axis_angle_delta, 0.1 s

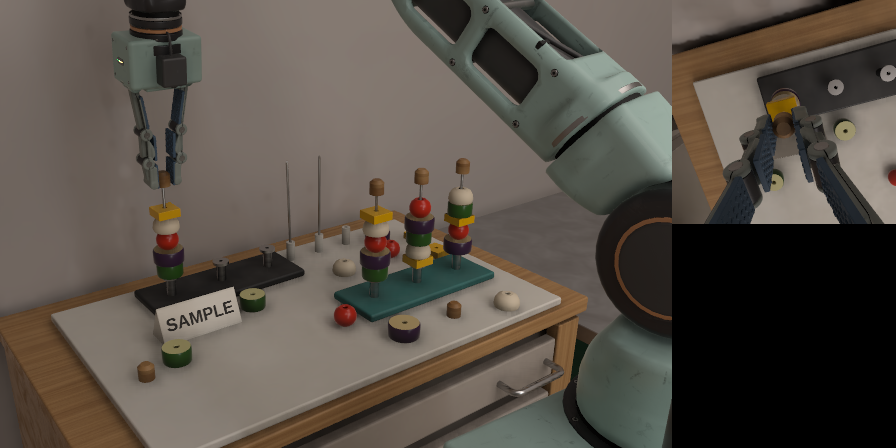R 689 158 209, 11 1 -99, 7 -100 0, 19. Base. Camera -242 476 517, 78 -50 -37, -54 -84 0

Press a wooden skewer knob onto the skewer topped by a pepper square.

position: -0.5 0.3 -1.1; rotation: 0.29 -0.90 0.32 0.1; gripper: 0.0
base: 0.0 0.0 0.0
